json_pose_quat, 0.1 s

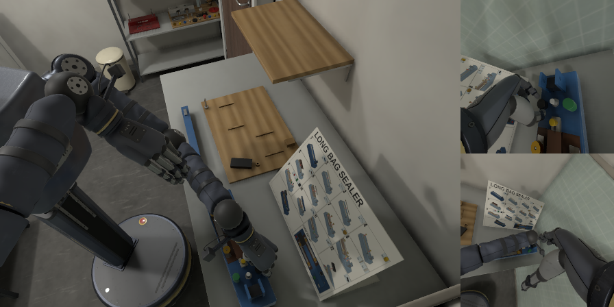R 440 29 439, 0 0 -100, 100 0 0, 96, tips 15 -12 123, 21 106 124, 4 106 125, -13 107 122, -28 104 102. L 678 -38 96, 0 0 -100, -93 38 0, 17, tips 15 -25 124, 15 -69 126, 7 -45 63, -10 -42 56, -22 -42 51. Camera 728 -245 931, -24 55 -80, 95 30 -8
{"right": {"position": [0.440, 0.029, 0.439], "rotation": [0.000, -0.707, -0.707, 0.000], "gripper": 0.096, "thumb": [0.015, -0.012, 0.123], "index": [0.021, 0.106, 0.124], "middle": [0.004, 0.106, 0.125], "ring": [-0.013, 0.107, 0.122], "little": [-0.028, 0.104, 0.102]}, "left": {"position": [0.678, -0.038, 0.096], "rotation": [0.001, 0.558, -0.830, 0.000], "gripper": 0.017, "thumb": [0.015, -0.025, 0.124], "index": [0.015, -0.069, 0.126], "middle": [0.007, -0.045, 0.063], "ring": [-0.010, -0.042, 0.056], "little": [-0.022, -0.042, 0.051]}}

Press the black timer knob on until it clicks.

{"left": {"position": [0.678, -0.038, 0.102], "rotation": [0.001, 0.557, -0.830, 0.000], "thumb": [0.015, -0.024, 0.124], "index": [0.015, -0.070, 0.126], "middle": [0.007, -0.044, 0.068], "ring": [-0.010, -0.042, 0.059], "little": [-0.021, -0.040, 0.055]}}
